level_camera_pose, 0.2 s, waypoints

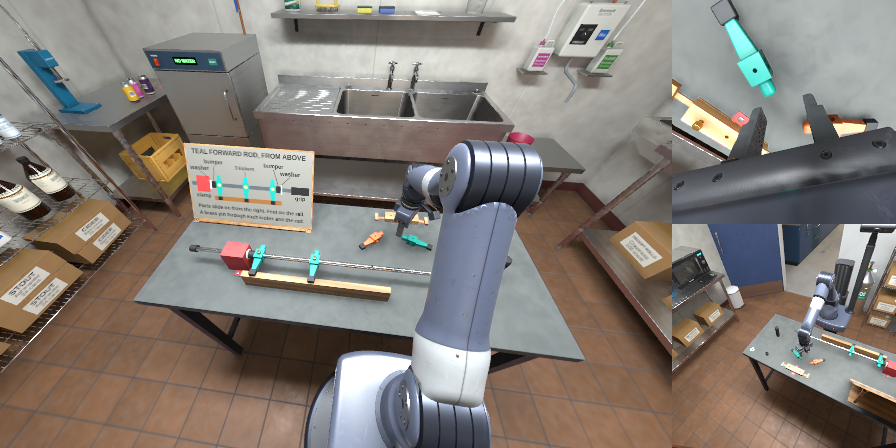R 237 603 518, 0 100 0, -60 0 -80, 44. Base. Head 8 48. Camera 1526, 0 74 67, 100 0 0
R559651379500600500440500420044 B500500500 E500500

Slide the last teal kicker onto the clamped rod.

R564654381500600500449500414044
